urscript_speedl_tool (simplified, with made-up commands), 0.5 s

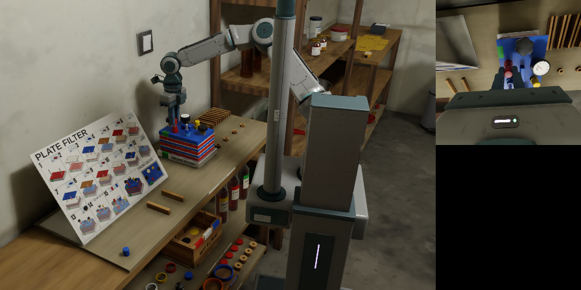R -167 654 1396, -1 100 0, 50 1 87, 17. Base. Camera 833, 0 48 88, 100 0 0

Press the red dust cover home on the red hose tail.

speedl(in_tool([0.000, 0.000, 0.015, 0.00, 0.00, 0.00]), a=5)
rq_move(255)
set_base([0.000, 0.000, 0.000])
